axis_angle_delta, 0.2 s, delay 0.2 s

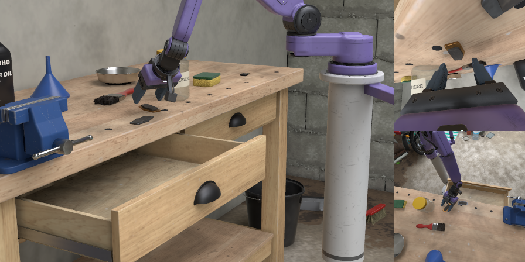R 517 -161 917, 23 -70 -67, 95 31 0, 60. Camera 796 1564 1266, -23 -94 -25, -97 24 -1

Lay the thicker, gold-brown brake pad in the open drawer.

position: 0.1 -0.3 -1.8; rotation: 0.75 -0.61 0.25 0.1
